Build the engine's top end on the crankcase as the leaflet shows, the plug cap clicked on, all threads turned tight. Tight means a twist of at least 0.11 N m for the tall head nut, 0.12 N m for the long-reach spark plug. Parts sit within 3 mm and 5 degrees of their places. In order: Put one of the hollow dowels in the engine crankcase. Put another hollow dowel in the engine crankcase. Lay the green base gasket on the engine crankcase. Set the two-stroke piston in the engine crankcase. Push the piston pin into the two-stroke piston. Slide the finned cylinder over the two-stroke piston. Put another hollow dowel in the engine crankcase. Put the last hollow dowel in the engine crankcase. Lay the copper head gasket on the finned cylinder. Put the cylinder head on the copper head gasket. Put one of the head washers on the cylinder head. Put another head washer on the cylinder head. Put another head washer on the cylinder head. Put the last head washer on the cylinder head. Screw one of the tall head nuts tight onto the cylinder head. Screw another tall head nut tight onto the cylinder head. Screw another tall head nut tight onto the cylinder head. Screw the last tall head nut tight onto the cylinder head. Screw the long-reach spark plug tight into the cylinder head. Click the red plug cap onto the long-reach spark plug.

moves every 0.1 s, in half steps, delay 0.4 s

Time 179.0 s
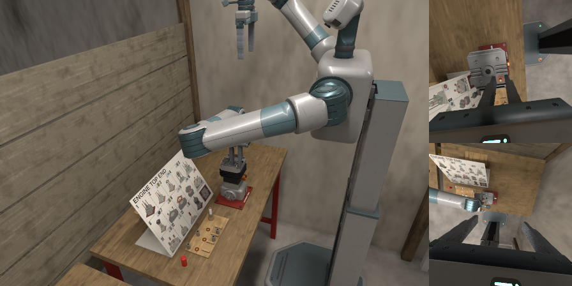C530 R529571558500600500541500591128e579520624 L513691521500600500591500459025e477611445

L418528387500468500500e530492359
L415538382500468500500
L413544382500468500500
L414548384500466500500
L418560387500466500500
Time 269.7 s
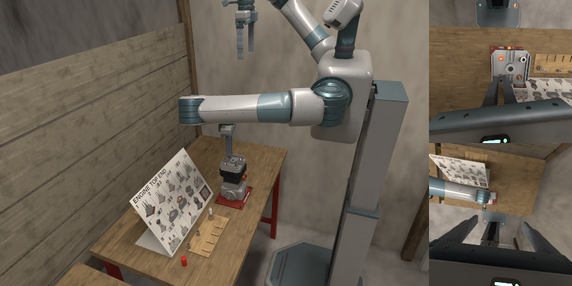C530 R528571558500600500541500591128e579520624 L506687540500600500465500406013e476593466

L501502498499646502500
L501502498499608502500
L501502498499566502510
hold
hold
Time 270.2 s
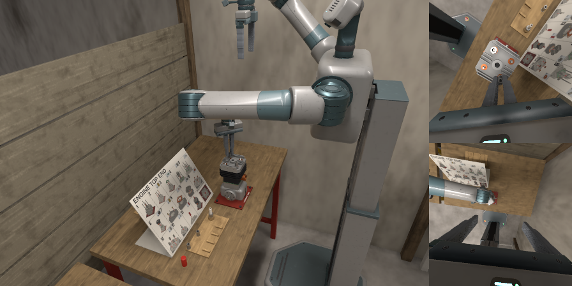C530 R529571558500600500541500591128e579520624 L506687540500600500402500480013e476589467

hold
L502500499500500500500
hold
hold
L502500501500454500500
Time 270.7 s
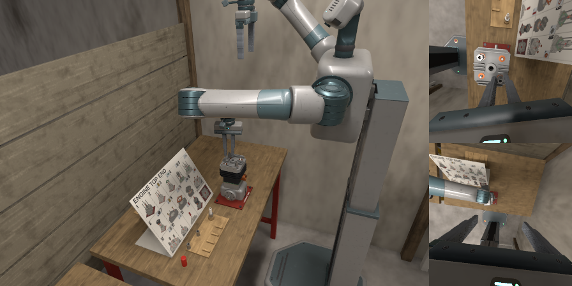C530 R528571558500600500541500591128e579520624 L505687540500600500402500518023e476587468

L502500501500410500500
L502502499500372500500e500516494
L502502499500356500500
L502502499502348501500
L502500501502346501500e498516491
L502500499500346500500
L502500501500346500500
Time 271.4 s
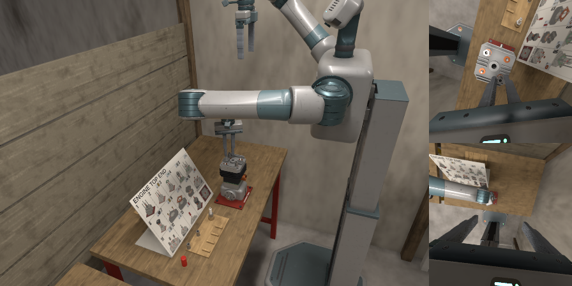C530 R529571558500600500541500591128e579520624 L506687540500600500401500484023e476589467

L502502499500346500500
L502502499500346500500e500522494
L502502499502346501500
L502500499502346501500
L502502499502346501500e500522492
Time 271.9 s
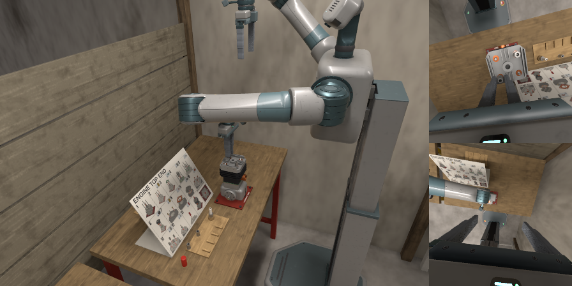C530 R529571558500600500541500591128e579520624 L506687540500600500461500408023e476592466

L502500501502346501500
L500500500502346501500
L501502498500346500500e502524494
L502502499500346500500
L502502499500346500500
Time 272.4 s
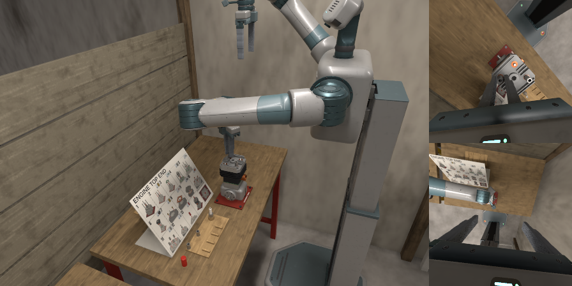C530 R529571558500600500541500591128e579520624 L506687540500600500558500419023e476597465

L502502499502346501500e502526492
L502502499502346501500
L501500498502346501500
L502500501500346500500e503524497
L502500499500346500500
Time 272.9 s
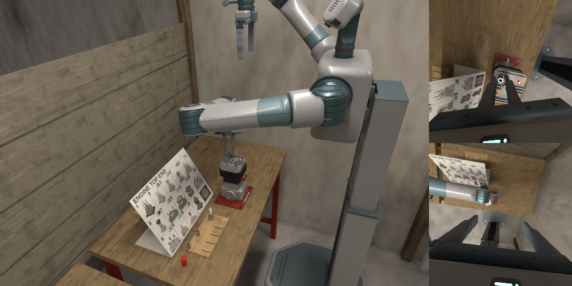C530 R528571558500600500541500591128e579520624 L506687540500600500600500507023e476601463

L502500501500346500500
L502502499500346500500
L501502498500354500500e504528493
L501502498500392500500
L502502499499436502500
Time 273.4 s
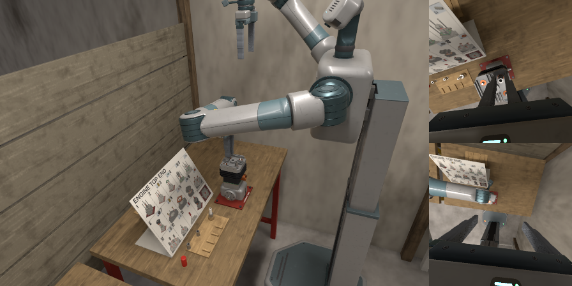C530 R528571558500600500541500591128e579520624 L506687540500600500555500583023e476606462

L502500501
hold
hold
L502500499500500500477
hold
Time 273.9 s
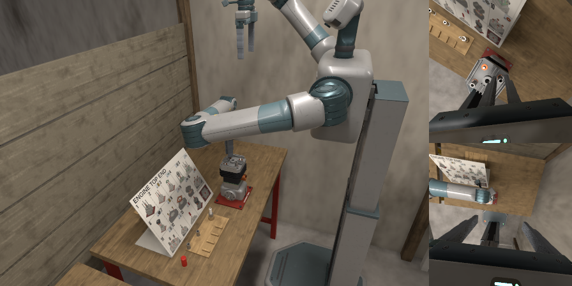C530 R528571558500600500541500591128e579520624 L505687540500600500465500594023e477611461

hold
hold
hold
hold
L502502499500544500500
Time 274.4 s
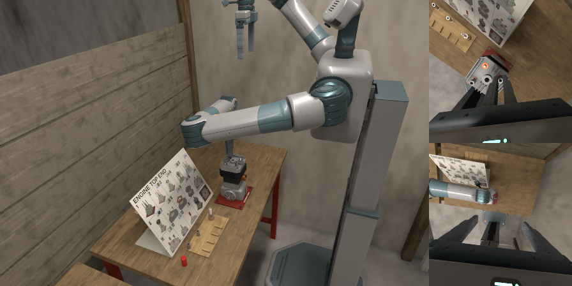C530 R529571558500600500541500591128e579520624 L506687540500600500461500592013e477611461

L502502499500590500500
L502502499500628500500
L502502499500644500500e495472503
L502502499500650500500
L502502499500654500500
L502502499498654499500e496468507
L502502499498654499500
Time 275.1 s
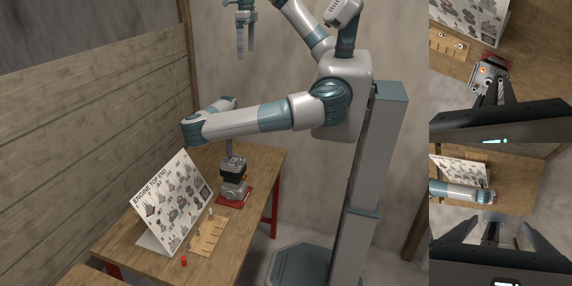C530 R529571558500600500541500591128e579520624 L506687540500600500495500600013e477609461

L502502499498654499500
L502502499498654499500
L502502499498654499500e499472512
L501502498499654502500
L501502498499654502500
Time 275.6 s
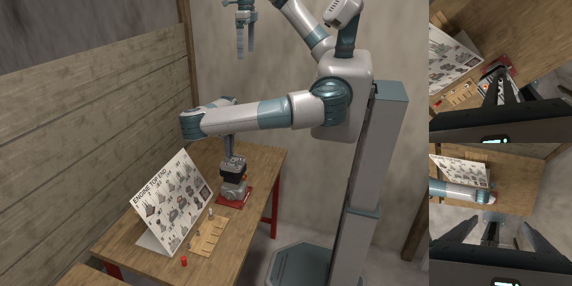C530 R529571558500600500541500591128e579520624 L506687540500600500581500558013e476604462

L501502498499654502500
L501502498499654502500
L501502498499654502500e501474513
L501502498499654502500
L501502498499654502500
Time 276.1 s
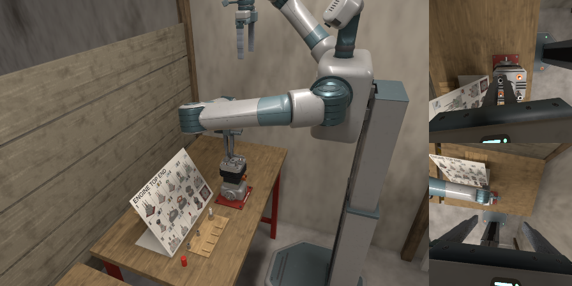C530 R529571558500600500541500591128e579520624 L506687540500600500592500461013e476599464

L501502498499654502500
L501502498499654502500
L501502498499654502500
L501502498499654502500e501476513
L501502498499654502500
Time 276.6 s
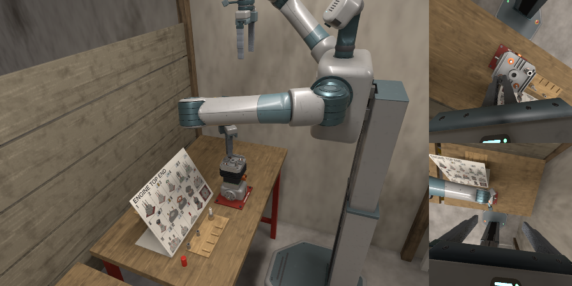C530 R529571558500600500541500591128e579520624 L506687540500600501515500401013e476594465

L501502498499654502500
L501502498499654502500
L501502498499646502500
L501502498499608502500
L501502498499564502510
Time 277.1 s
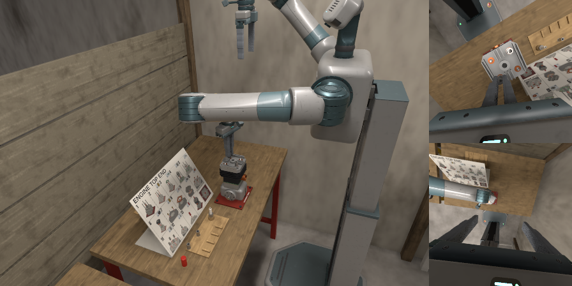C530 R529571558500600500541500591128e579520624 L506687540501600500424501435013e476590466

hold
hold
hold
L502500499500502500500
hold
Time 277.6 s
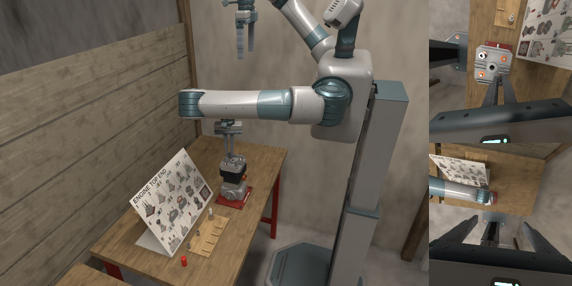C530 R529571558500600500541500591128e579520624 L506687540501600500401501510013e476588467

hold
hold
hold
L502500501500454500500e501498504
L502500501500410500500
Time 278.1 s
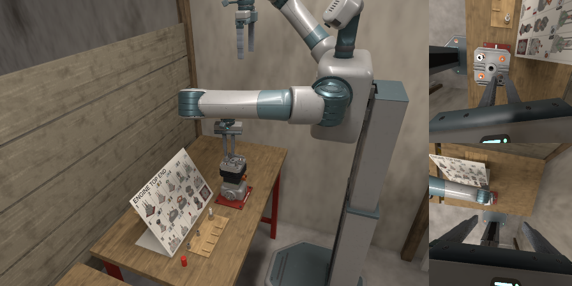C530 R529571558500600500541500591128e579520624 L506688540500600500402500518023e476588468

L502502501500372500500
L502502499500356500500
L502502499500350500500
L502500499502346501500e500520494
L502500499502346501500
L502502499502346501500
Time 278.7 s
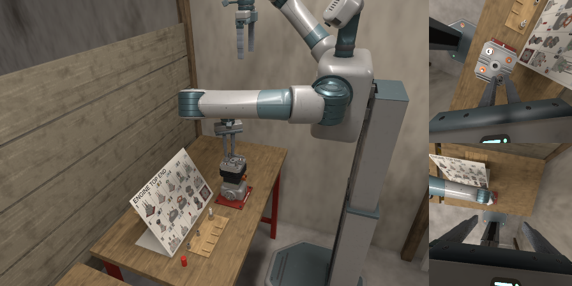C530 R529571558500600500541500591128e578520625 L506687540500600500401500484023e476588468

L502500501500346500500e501518498
L502502499500346500500
L502502499500346500500
L502502499502346501500
L502502499502346501500e500522492
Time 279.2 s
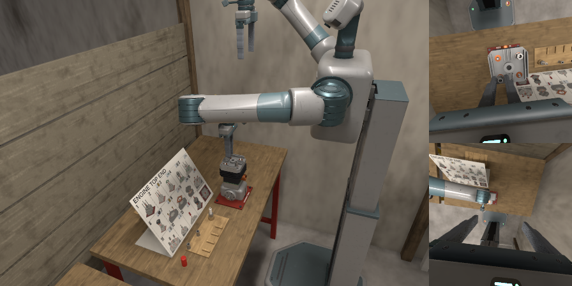C530 R529571558500600500541500591128e579520624 L506687540500600500470500405023e476592466

L501500498502348501500
L502500501500348500500
L502500499500348500500
L502502501500346500500e501522496
L502500501502346501500
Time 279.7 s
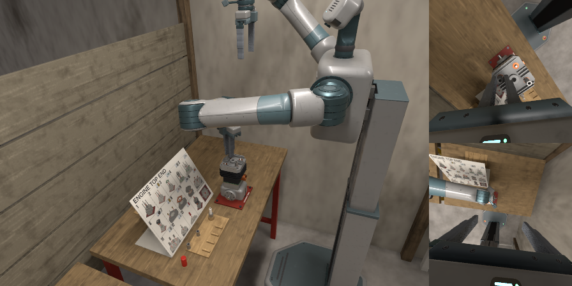C530 R528571558500600500541500591128e579520624 L506688540500600500566500425023e476597465

L502502499502346501500
L502500499502346501500
L501502498500346500500e502526492
L501500498500346500500
L502502499500346500500
